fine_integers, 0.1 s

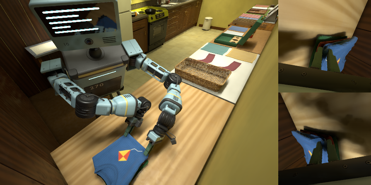R 459 6 59, 24 -68 -69, -22 66 -72, 14. L 610 56 59, 22 -69 -69, 22 -65 72, 14. Base. Camera 869 -94 766, -67 32 -67, 46 89 -4
45943,642,5887,-4477,27364,-11635,1395,61027,5627,5934,23090,3777,1528,1359,0,0,0

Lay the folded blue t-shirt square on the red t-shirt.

46031,430,6292,-4484,27428,-11559,2878,61111,5420,6433,23090,3777,1528,2873,3,-3,-1
